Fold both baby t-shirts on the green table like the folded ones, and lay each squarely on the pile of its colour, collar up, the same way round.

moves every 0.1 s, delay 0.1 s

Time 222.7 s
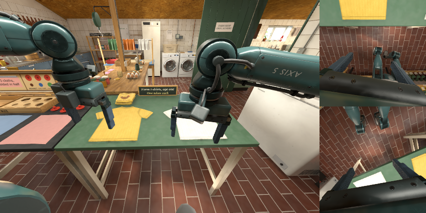C533 R528562302500600500402500520110e600519280 L452556308500600500598500479110e391496266 E512533

hold
B501501501
B504505502
B509509504
B514514507
B518519509
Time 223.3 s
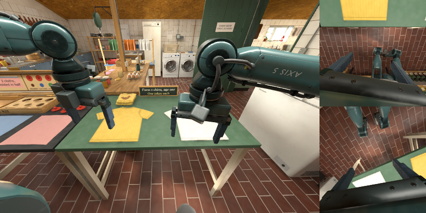C533 R528562302500600500402500520110e599519282 L452556309500600500598500479110e390496267 E512533

B522523511
B525527513
B528530514
B531533515
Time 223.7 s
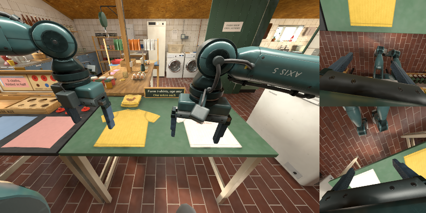C533 R528562302500600500402500520110e598519283 L452556309500600500598500479110e389496268 E512533

B533535516
B535537518
B536538519
B536538519
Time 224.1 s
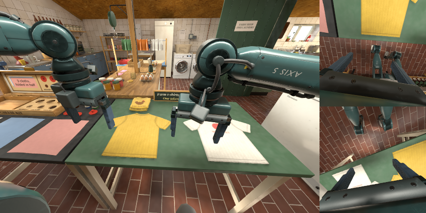C533 R528562302500600500402500520110e598519283 L452556308500600500598500479110e389496268 E512533

B537539518
B536538518
B535538518
B533535517
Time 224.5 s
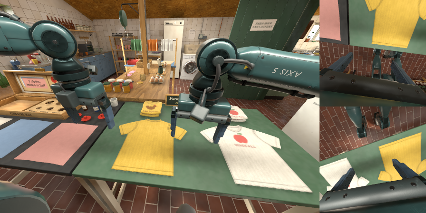C533 R528562302500600500402500520110e598519283 L452556308500600500598500479110e389496268 E512533

B531532515
B528530514
B525527513
B522523511
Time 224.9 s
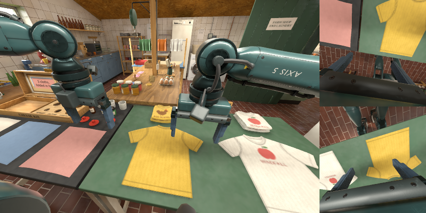C533 R528562302500600500402500520110e598519282 L452556308500600500598500479110e389496267 E512533

B518518509
B513514506
B509510504
B504505502
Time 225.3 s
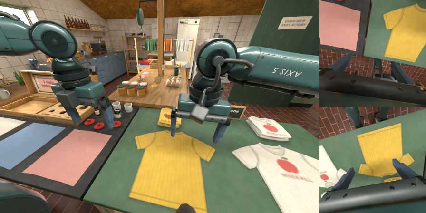C533 R528562302500600500402500520110e599519281 L452556308500600500598500479110e390496266 E512533

hold
hold
hold
hold
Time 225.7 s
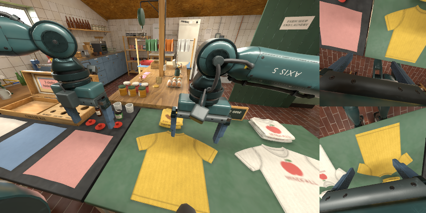C533 R528562302500600500402500520110e599519280 L452556309500600500598500479110e391496266 E512533

hold
hold
E498503
E486520
E469546
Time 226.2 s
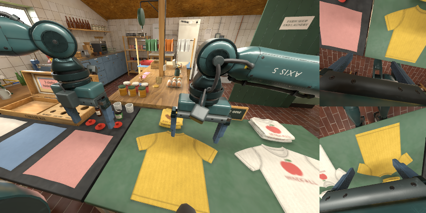C533 R528562302500600500402500520110e599519281 L452556308500600500598500479110e391496266 E512533

E456565
E456565
E469545
hold
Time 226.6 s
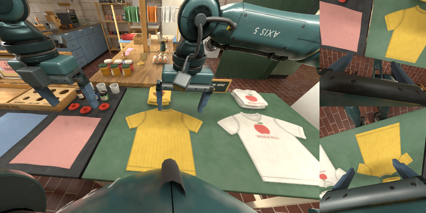C547 R515556307500600500400500504110e589513298 L439550302500600500600500496110e385490250 E502547

hold
hold
hold
hold
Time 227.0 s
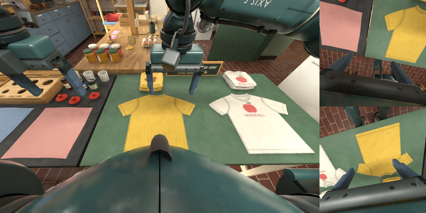C550 R512555309500600500400500500110e586511302 L436549300500600500600500499110e385489246 E500550

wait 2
L499500500
L496500501501499499500
L492500502501498499500
L488499502501498498500e494506491
L485499503502497497500e493508487
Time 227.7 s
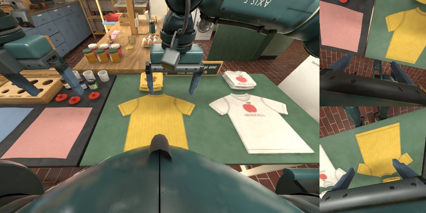C550 R512555309500600500400500500110e586511302 L433549301502600501600498501110e383491244 E500550

L481501503503497496500e490512485
L479502504503496496500e488516485
L478504504503497495500e488519485
L477507503503497494500e487524485
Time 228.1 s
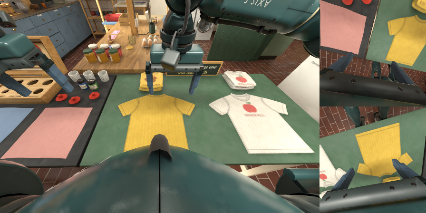C550 R512555309500600500400500500110e586511302 L425549302508600505599491506110e378498238 E500550

L477509503503498494500e486527486
L479512503502499493500e487529489
L482516504502500492500e488533491
L486520505502501492500
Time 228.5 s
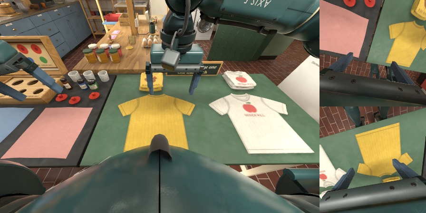C550 R512555309500600500400500500110e586512302 L416555304519598509598480507110e372511232 E500550

L491523507502503492500e490538500
L497524509502506493500e492539506
L503526511501508493500e494538512
L510527513501510494500e497537518
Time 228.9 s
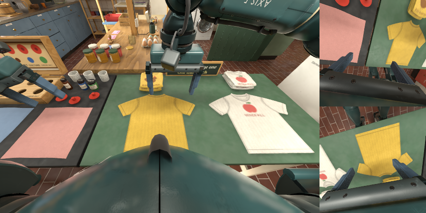C550 R512555309500600500400500500110e586512302 L415565308532594510595468499110e368528235 E500550

Re500501500 L517527514501512495500e500535523
L522525515501514496500e502532529
L527521517502516498500e505525533
L530521517502518500500e508520536
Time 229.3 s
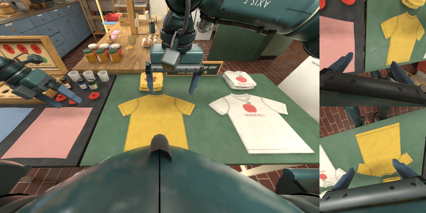C550 R512555309500600500400500500110e586512302 L424575314539592504590463479110e370541247 E500550

L531518517503519501500e510513537
L532515516503519503500e512508538
L530512515503519506500e514502539
L528510513503519507500e516498538
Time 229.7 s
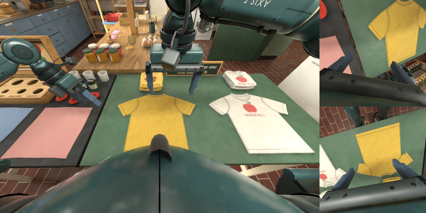C550 R512555309500600500400500500110e586512302 L437582321534594497582468452110e375545263 E500550

L525507512504518508500e516494534
L522506512504517509500e516490531
L519504511504515510500e516488528
L515503510504514510500e516487525
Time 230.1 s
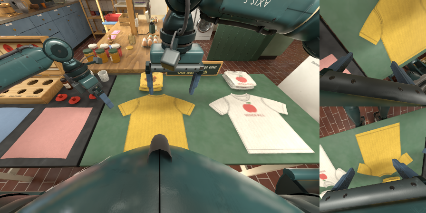C550 R512555309500600500400500500110e586512302 L447585326521598495570482431110e382542277 E500550

L511501509504512510500e514484521
L508500508503511509500e512484517
L506499507503509508500e511487515
L504499506503507507500e509489510
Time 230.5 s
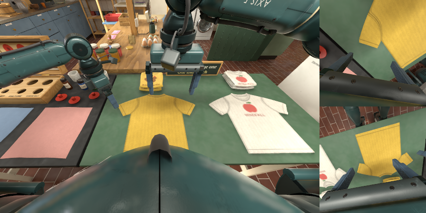C550 R512555309500600500400500500110e586512302 L451585329506600498559494420110e388535285 E500550

L502500505502505505500e508490508
L501500504501504504500
hold
hold
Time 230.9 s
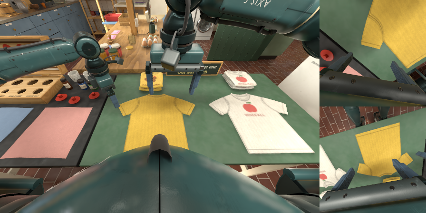C550 R512555309500600500400500500110e586512302 L451584331500600500555500416110e390532287 E500550

hold
R494504497500504500497 L500501501
R487509495500508500491 L500502501500500500493
R479514492500512500500 L500504502
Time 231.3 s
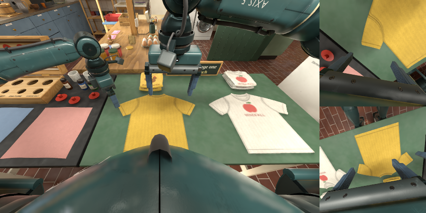C550 R509556308500600500400500506101e584512303 L451585331500600500555500416110e390532287 E500550

R474517490500515500493 L500505502500500500487
R473519489500517500500 L500505502
R473519489500518500494 L500506502500500500483
R474518489500518500500 L501506502
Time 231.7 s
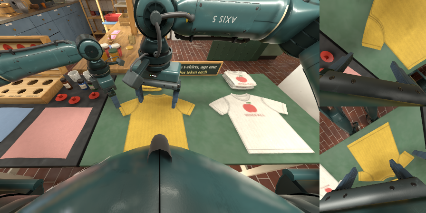C550 R498564303501600500404501530088e573512306 L451587332500600500555500416100e391533288 E500550

R475517489500518501494 L501506502500500500488
R476518490500518501500e476499502 L500505502
R478517491500517500494 L500505502501500500495
R479516491500517500500 L500506502
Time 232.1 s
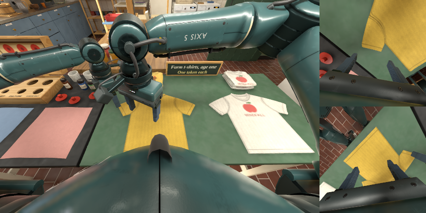C550 R488572299501600500415501553076e562512307 L452589333500600500555500416082e391534288 E500550

R480517491500517501494 L500507501500500500495
R482517491500517501500 L500506501
R484516492500518500493 L501506502500500500495
R486515493500518500500 L501506502
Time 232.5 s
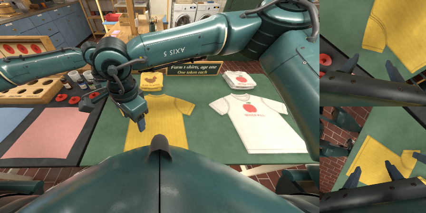C550 R480579295500600500432500573063e554514307 L452592334500600500555500416072e391536289 E500550

R487516493500518500494 L500506502500500500493
R488518492500517500500 L500507502
R488521491500517500493 L500509502500500500490
R488524491500518501500 L500511502
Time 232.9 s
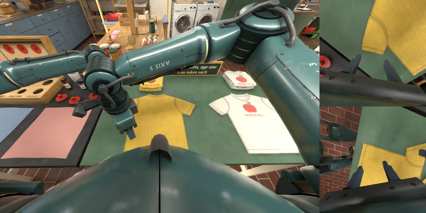C550 R474587291501600500453500588049e547517307 L452595335500600500555500416057e392537289 E500550

R488526490500518501493 L500513502500500500489
R488526491500517500500 L500514502
R490526491500517500493 L500514502500500500490
R492525492500517500500 L500514502
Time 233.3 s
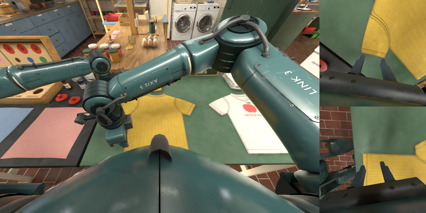C550 R469598287500600500478500598035e539522306 L452601335500600500555500416037e393539290 E500550

R494523494500517500497 L500513502500500500495
R496518496500514500500 L500512502
R499512497500510500500 L500509501e501500501
R500506498500505500500
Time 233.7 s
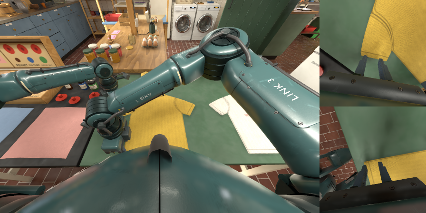C550 R468606285500600500498500600032e536525306 L452606336500600500555500416032e393541290 E500550

hold
hold
R500501501 L500501500
R500506502 L500506500
R500511503 L500512500
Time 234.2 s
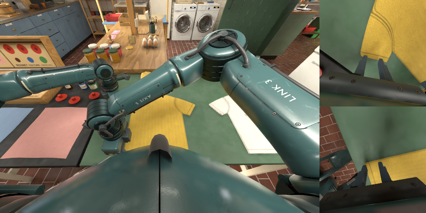C550 R468608285500600500500500600032e535526306 L452607336500600500555500416032e393541290 E500550

R500509502 L500511500
R500505501 L500506500
R500503500 L500503500
R500503500 L500504500
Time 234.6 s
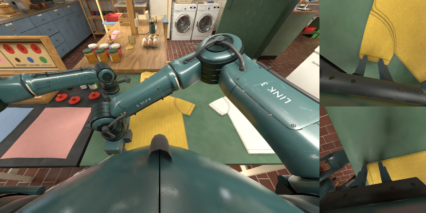C550 R468610286500600500499500600032e535528306 L452610336500600500555500416032e394543290 E500550

R500503500 L500504500
R500503500500500500496 L500503500500500500495
R500503501 L500503500
R500503502500500500495 L500504500500500500494
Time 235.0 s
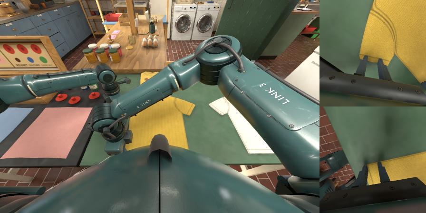C550 R468612286500600500499500600028e535529306 L452612336500600500555500416028e394543290 E500550

R500503502
R500503502500500500496 L499504499500500500496
R500503503
R500503503500500500495 L499503499500500500495
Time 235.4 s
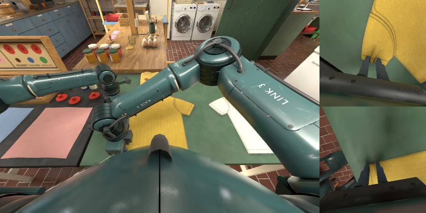C550 R467612287500600500499500600020e535529306 L452612336500600501555500416020e393543290 E500550

R500503504
R500503503500500500496 L499504500499500500496
R500503503
R501503503500500500497 L499504500500500501497
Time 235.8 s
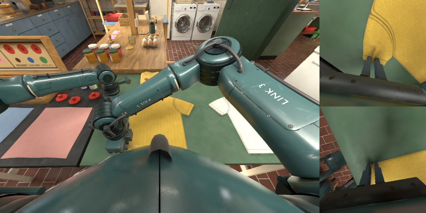C550 R467612288500600500499500600011e535529306 L452612336501600500555500416012e393543290 E500550

R501503504 L499503500
R501503503500500500497 L499503500500500500497
R500503503 L499504500
R500503502
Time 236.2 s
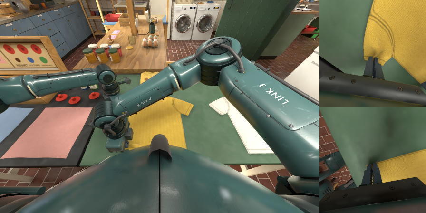C550 R467612289500600500499500600004e536529307 L452612336500600501555501416004e393543290 E500550

hold
L499503500
R501503502501500500490
L499504500
hold
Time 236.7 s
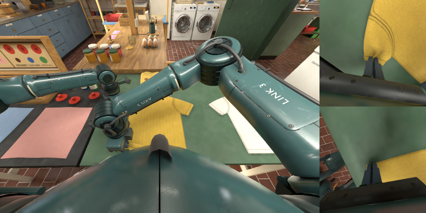C550 R467612289500600500499500600003e536529307 L452612336500600501555501416004e393543290 E500550

hold
hold
L499503500
hold
L499504500
hold
hold
hold
hold
hold
hold
L499503500
hold
L499504500
hold
hold
hold
R500504501
hold
R501503501
hold
hold
hold
L499503500
hold
L499504500
hold
hold
hold
hold
hold
hold
hold
hold
hold
L499503500
hold
L499504500
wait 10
R501501501500501501500 L500498500499501502500
R501498501500501503500 L501492500499502503500
R502494501500500506500 L504485500499504504500
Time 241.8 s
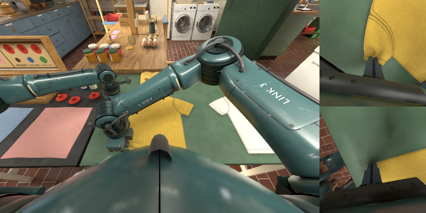C550 R468612289498600500500500600003e537529307 L452610336498600500553501416004e394542291 E500550

R503490500500500508500 L508479499499505505500
R504489500500500509500 L511477500499506505500
R505489500499500509500 L512479501499506506500
R505490500500500509500 L513481501499507506500
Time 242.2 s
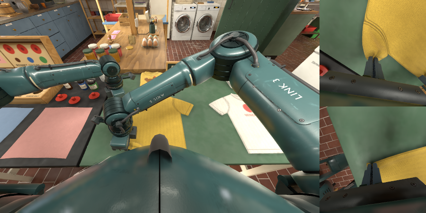C550 R469607289485599500500500600003e546527309 L456601336490600499546504411004e399539295 E500550

R506492499500500510500 L516482500499508506500
R507493499500500510500 L518484500498508505500
R507494499500500510500 L519487500498508505500
R507496499500500510500 L520490501498509506500
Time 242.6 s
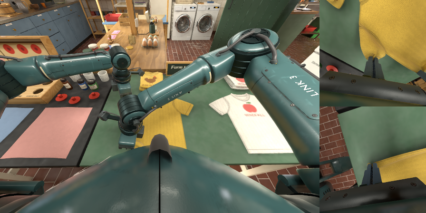C550 R472604289471596500500500600003e556526310 L463594336482598499535505406004e407535301 E500550

R508497499500500510500 L521492500498510506500e525492513
R508498500499500510500 L521495500497510506500e526493512
R508499500500500510500 L521496500497511506500e527493511
R509500500500500510500 L521497500497512506500
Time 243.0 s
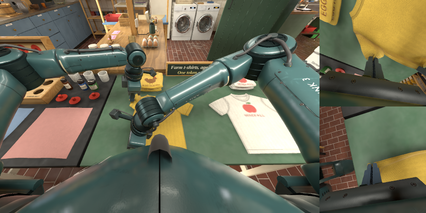C550 R475603289457590500500500600003e568529310 L472592336473596499520504402004e419532306 E500550

R509500499500500511500 L521497500497512506500
R508500500500500511500 L522499500496512505500e530493508
R508500500500500510500 L521501501496511506500e530489506
R508501500500500509500 L520504501496511506500e531492505
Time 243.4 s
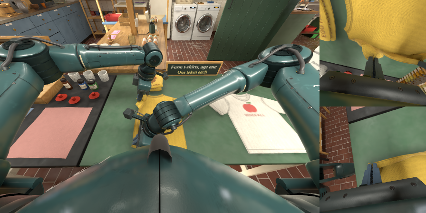C550 R479603288443582500500500600003e580535308 L481591336464593499502500400004e432529309 E500550

R508503500500500508500 L520507500496511506500e532502505
R507504501500500508500 L520510499495511506500e533506504
R506503500500500508500 L519512500495510506500e533503502
R505503500500500506500 L515511500497508505500e526499500
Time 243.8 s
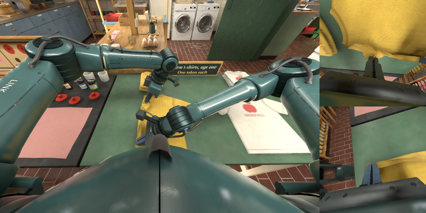C550 R482604288434575500500500600003e589541305 L490595336455589499487492401004e445530311 E500550

R504502500500500504500 L510508500498505503500e519500500
R502502500500500502500 L505505500499503501500e510500500
R501501500500500501500
hold
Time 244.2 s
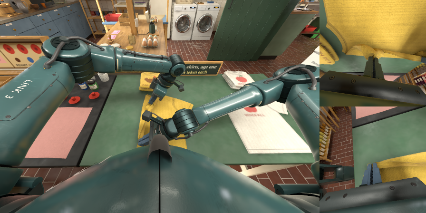C550 R483605288431572500500500600003e592543303 L492597336453588499482490402004e450530311 E500550

hold
hold
hold
Le500505501
Le498510501
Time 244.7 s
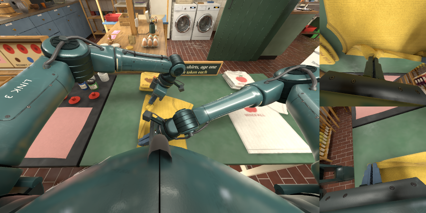C550 R483605288431572500500500600003e592543303 L493598336453588499482490402004e450531311 E500550

Le497514501
R500501500500500501500 L501502501500500502500
R501500500500500504500 L504503503500500504500
R503501500500500507500 L508506504500500507500
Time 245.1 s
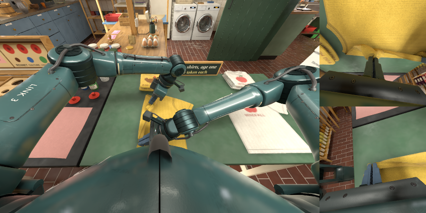C550 R483605288429571500500500600003e594544302 L493598337451587499482489402004e452534311 E500550

R504502500501500510500 L511508505500500509500
R503502500500500511500 L513510505500500510500
R503502500500499510500 L513511505500500510500
R504503500500500509500 L513511505500500510500
